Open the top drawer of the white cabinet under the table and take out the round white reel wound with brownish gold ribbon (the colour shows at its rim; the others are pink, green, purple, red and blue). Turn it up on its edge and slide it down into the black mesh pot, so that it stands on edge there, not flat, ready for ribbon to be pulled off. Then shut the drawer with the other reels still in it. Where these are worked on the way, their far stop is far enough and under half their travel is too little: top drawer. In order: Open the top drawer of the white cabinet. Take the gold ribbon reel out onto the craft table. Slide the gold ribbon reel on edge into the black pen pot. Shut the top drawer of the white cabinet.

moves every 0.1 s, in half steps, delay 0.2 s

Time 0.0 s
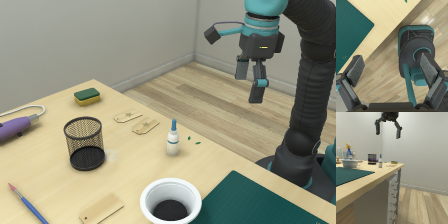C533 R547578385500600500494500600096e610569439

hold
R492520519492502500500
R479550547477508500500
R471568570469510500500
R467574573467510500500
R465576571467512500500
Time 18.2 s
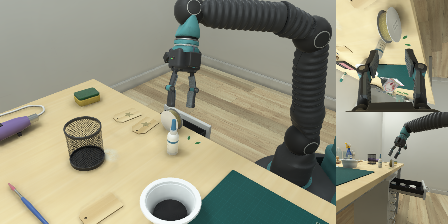C533 R513600406496591460585524547047e607568453

R497500495530480503500
R497502495530480503500
R498500492530478503500
R498500492530478503500
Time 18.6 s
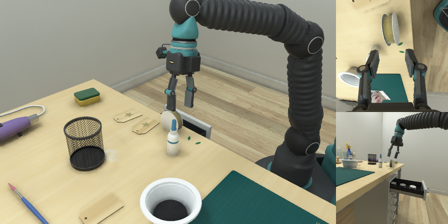C533 R513601405499598481576513564047e601570448

R498500494529480501500
R499500498519488501500
R498502499506496500500
hold
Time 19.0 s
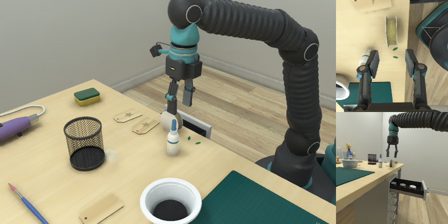C533 R512601404500600500566500575047e596573442

hold
R502516501
R501534502
R498542501
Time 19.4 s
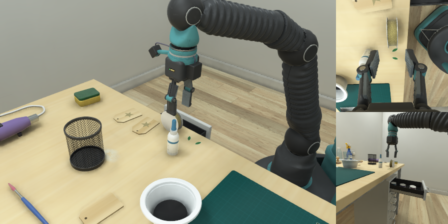C533 R512602404500600500566500575047e596572442

R498538501500500500461
R500528500
R500514500
R500506500
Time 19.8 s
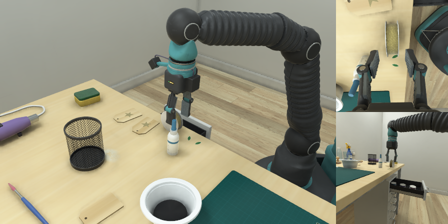C533 R512610404500600500566500575047e598572443

hold
hold
hold
hold
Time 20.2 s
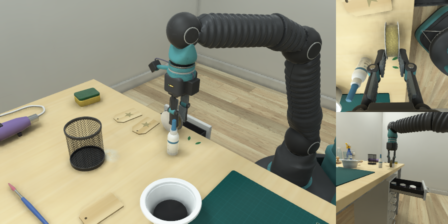C533 R512611404500600500566500575019e598572443

hold
R500494500
R500480500e500482500
R500466500e502464501
R500460500e502456501
R500466500e502464501
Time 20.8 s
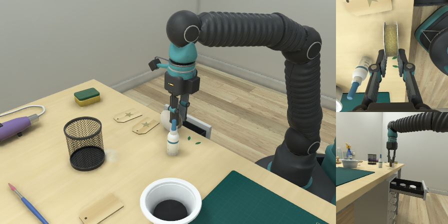C533 R512608404500600500566500575019e598568443

R500480500e501478502
hold
hold
hold
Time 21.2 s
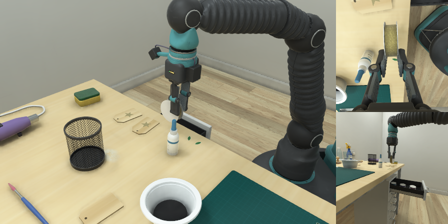C533 R512602404500600500566500575019e598563443

hold
R498472499498506501500
R493450496494512500500
R486458493490520501500
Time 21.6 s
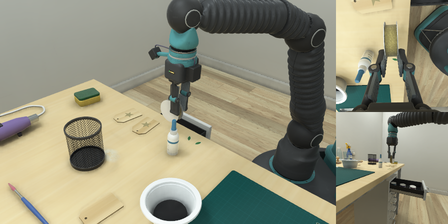C533 R512600404500600500568500574019e598563443

R479478491485528500500
R478484487482532501500
R476486486482532501500
R476486488484532500500
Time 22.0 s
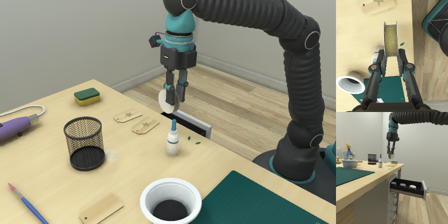C533 R508593402499599489580507559019e594565443

R476486488484534500500
R478486487482534501500
R478486487482532501500
R477486490482532503500
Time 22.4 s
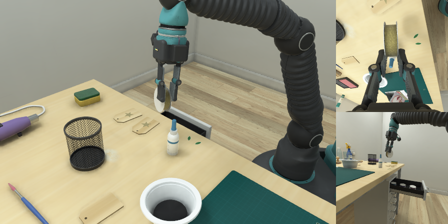C533 R503590399494597478592513536019e592565444

R476486488484534502500
R478486487484534500500
R476486488482532501500
R476486488482532501500
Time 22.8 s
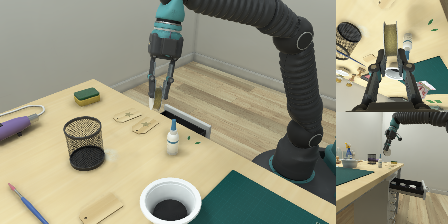C533 R498587396487594468598517510019e591565445

R476486488484534500500
R474486486484534500500
R470486487482532503500
R467488484482532503500
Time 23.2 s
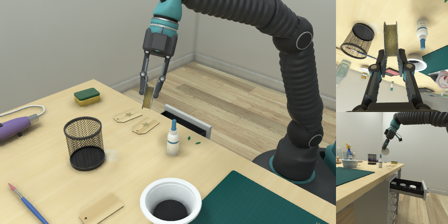C533 R492584394478589461597517483019e591565445

R466490482482534501500
R462492481484534500500
R458492480484532502500
R455492479482532503500
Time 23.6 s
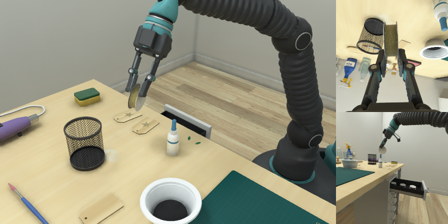C533 R485582390467584457590513458019e590566445

R455492477482532501500
R450494476484534500500
R448496474484534502500
R448494474482532503500
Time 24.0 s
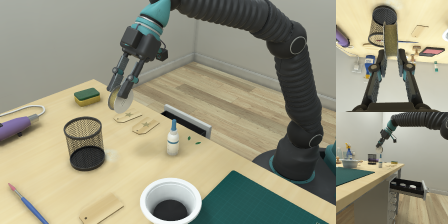C533 R474581385456578456576507436019e585569442

R450494476484530502500
R469498483490520501500
hold
hold
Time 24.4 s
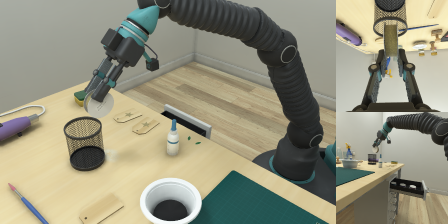C533 R465580380446573458561500421019e579573438

hold
R479510485
R461520471501500498500
R459536469506500492500
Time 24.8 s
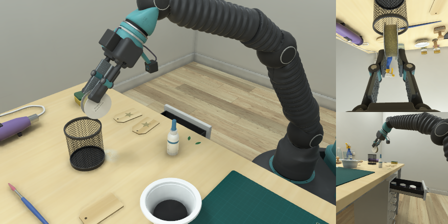C533 R463580379446573458561500421019e577575437

R474538480508500490500
R487552489509500487500
R493558496511500487500
R497558497511500487500
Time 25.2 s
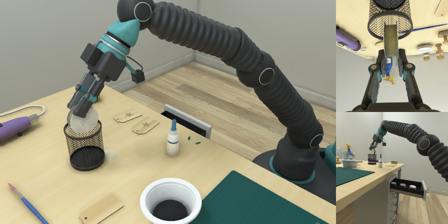C533 R457589375451579462561499421019e564588430

R497560497511500487500
R498556499511500487500
R498554499510500489500
R499536498504500493500
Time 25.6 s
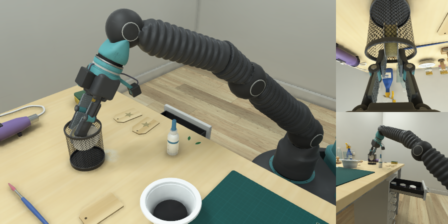C533 R456602374459586469561500421019e558596427

R502516499501500498510
R501510502500500500507
R501502502
R498498501500500500500
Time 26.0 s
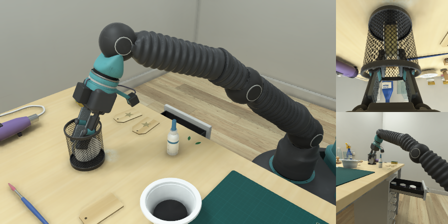C533 R456607374462588471561500421019e559595427

R500500500
hold
hold
hold
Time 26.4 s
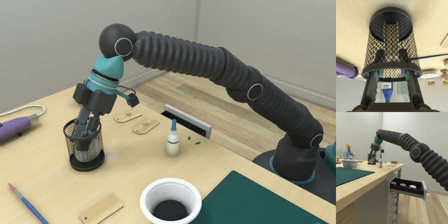C533 R456607374462588471561500421026e559595427

hold
R501474502497500505500
R502448501492500510500
R505430503489500513500
R505430505489498513500
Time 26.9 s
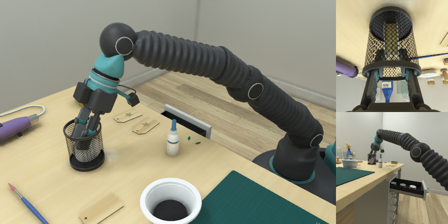C533 R456604374460586469561500421026e560593427

R510438516491496515500
R517454525494492516500
R524472537496488518500
R529498548501486518500
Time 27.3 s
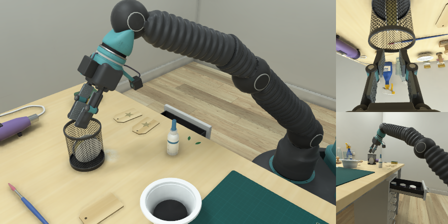C533 R458590376452579463563501422026e568583433

R535510555503484518500
R541516562503480520500
R547522577504476522500
R553524583505474526474
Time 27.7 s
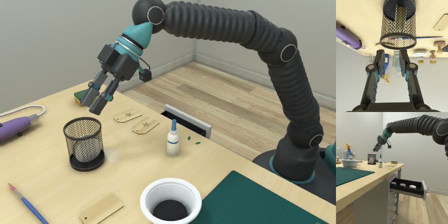C533 R465590386446572457570511430026e587567444

R555524585507474525500
R555524585507472525500
R555526585507472525500
R555526585507472525500
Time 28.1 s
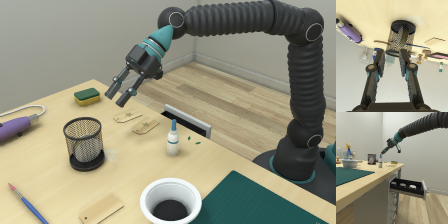C533 R476595404442563449579527445018e607559455

R555526583507472525500
R553530583507472525500
R551534582507472525500
R551538582507472525500
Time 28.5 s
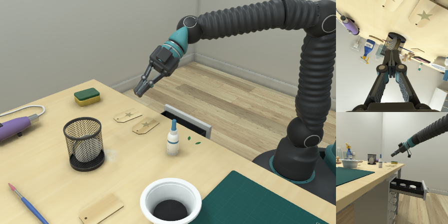C533 R489600422442554439581545463000e619556460

R551540582506474523500
R550542580504474524500
R550548580506474523500
R550552580506474523500
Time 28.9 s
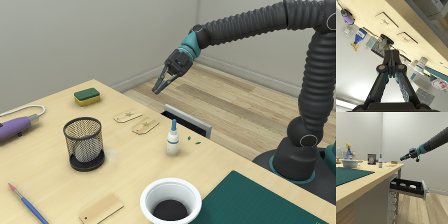C533 R500608440445546431576562480000e623556462

R548554578506474521500
R548558578506474521500
R548562578506474521500
R545564577506474521500
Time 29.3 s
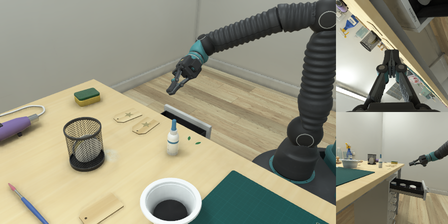C533 R511619457450539423566575496000e619556467

R545566577506474521500
R548568578505474519500
R548568578505474519500
R544568573505474519500
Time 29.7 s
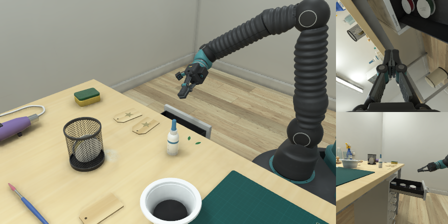C533 R522633474458534416551585509000e610559478

R538568566505476519500
R530570552505478517500
R517572533504480515500
R504572514504482514500
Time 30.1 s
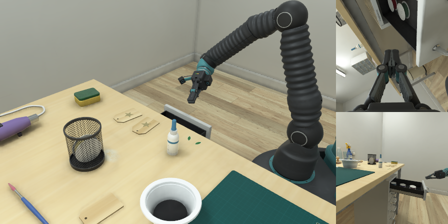C533 R531647489467531411535592519000e601566492

R493572496503486512500
R491556490502490508500
R496528493
hold
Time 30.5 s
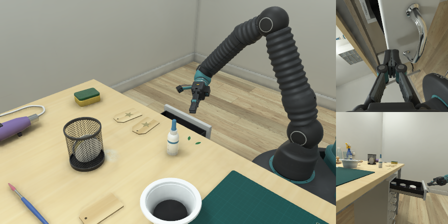C533 R531662491474530408523594524000e592573500

hold
hold
R486500485
R469500469
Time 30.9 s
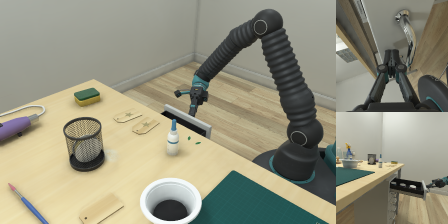C533 R531664490475530408522594525000e591573500

R454498450
R443498434
R435498424
R432500423
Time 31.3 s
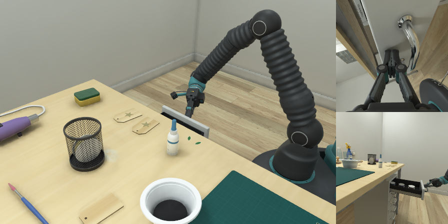C533 R524664482475531408523594525000e587573496

R432500421
R432500421
R434500422
R434500422
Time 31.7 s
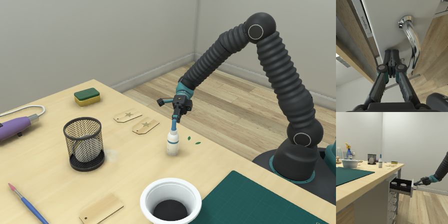C533 R509664466475531408523594525000e579575487

R432500423
R432500423
R437500428
R443498434
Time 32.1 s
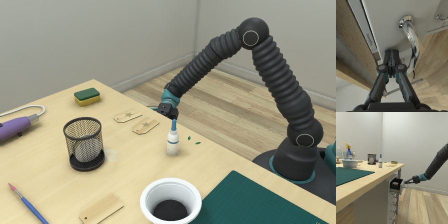C533 R494664449475531408523594525000e572578480

R456498450
R468500463
R476500473
R482500478
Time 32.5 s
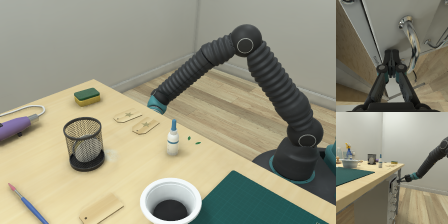C533 R483664436475531408523594525000e566581474

R490500486
hold
R497500497
hold
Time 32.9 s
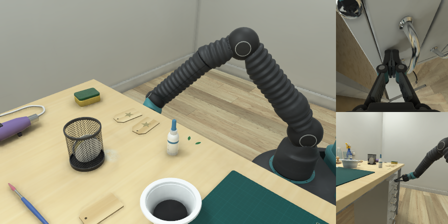C533 R480664433475531408523594525000e565582473

R499498502500500500540
R505490526500500500540
R512480555500500500540
R520476575500500500540
R521474579500500500540
